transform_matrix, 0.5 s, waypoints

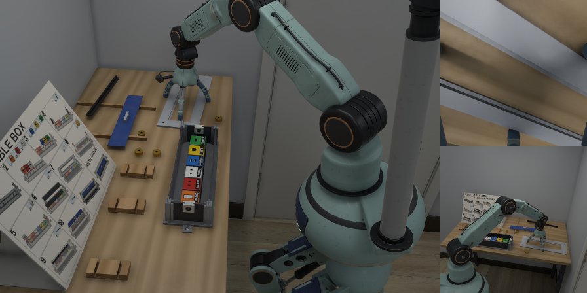R 405 -440 808, 0 -1 -100, -8 -100 1, 142, tips 0 -90 142, 76 44 143, -77 44 143. Base. Camera 281 896 1620, -1 -80 -59, -100 -3 6
matrix: 0.997 -0.076 0.003 0.405 -0.076 -0.997 -0.006 -0.440 0.004 0.006 -1.000 0.808; gripper: 0.142; thumb: 0.000 -0.090 0.142; index: 0.076 0.044 0.143; middle: -0.077 0.044 0.143
base: 0.000 0.000 0.000

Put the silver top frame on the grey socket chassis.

matrix: 0.997 -0.076 0.000 0.405 -0.076 -0.997 -0.004 -0.439 0.000 0.004 -1.000 0.802; gripper: 0.005; thumb: 0.000 -0.030 0.147; index: 0.000 0.000 0.137; middle: 0.000 0.000 0.137
